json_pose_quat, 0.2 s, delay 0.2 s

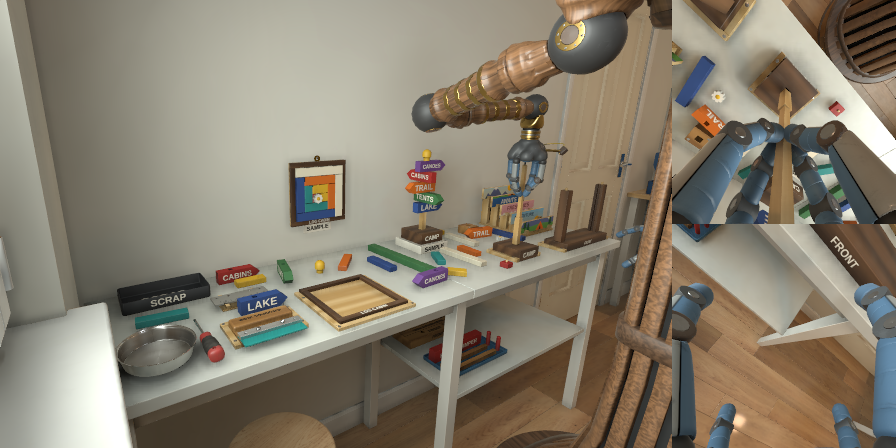R 324 -542 819, 63 9 -77, 12 -99 -1, 195, tips 0 -110 179, 109 0 179, 0 109 179, -109 0 179. L 527 -142 1055, 2 -1 -100, -98 -17 -2, 7, tips 0 12 179, 13 1 179, 0 -14 179, -14 0 179. Base. Camera -489 990 1309, 89 -37 -26, -39 -92 1
{"right": {"position": [0.324, -0.542, 0.819], "rotation": [0.027, -0.940, -0.057, -0.337], "gripper": 0.195, "thumb": [0.000, -0.110, 0.179], "index": [0.109, 0.000, 0.179], "middle": [0.000, 0.109, 0.179], "ring": [-0.109, 0.000, 0.179]}, "left": {"position": [0.527, -0.142, 1.055], "rotation": [0.004, -0.765, 0.643, -0.012], "gripper": 0.007, "thumb": [0.000, 0.012, 0.179], "index": [0.013, 0.001, 0.179], "middle": [0.000, -0.014, 0.179], "ring": [-0.014, 0.000, 0.179]}, "base": [0.000, 0.000, 0.000]}

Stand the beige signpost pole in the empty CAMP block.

{"right": {"rotation": [0.026, -0.939, -0.057, -0.337]}, "left": {"position": [0.527, -0.141, 1.051], "gripper": 0.000, "thumb": [0.000, 0.003, 0.173], "index": [0.004, 0.000, 0.174], "middle": [0.000, 0.000, 0.171], "ring": [-0.003, 0.001, 0.173]}}
